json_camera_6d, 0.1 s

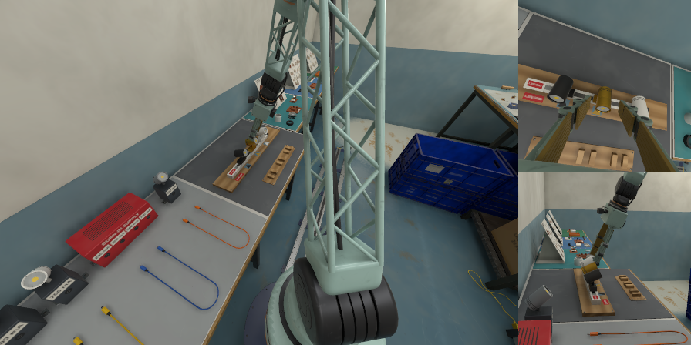R -26 -232 1001, -26 44 86, 37 -78 51, 72. Base. Head -32 45. Camera 716, 0 -71 -70
{"arm": {"position": [-0.026, -0.232, 1.001], "rotation": [-0.894, -0.447, -0.039, 0.366, -0.777, 0.512], "gripper": 0.072}, "base": [0.000, 0.000, 0.000], "head": [-0.560, 0.782]}

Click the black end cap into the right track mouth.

{"arm": {"position": [-0.018, -0.258, 0.965], "rotation": [-0.895, -0.446, -0.035, 0.365, -0.773, 0.519], "gripper": 0.090}, "base": [0.000, 0.000, 0.000], "head": [-0.558, 0.782]}
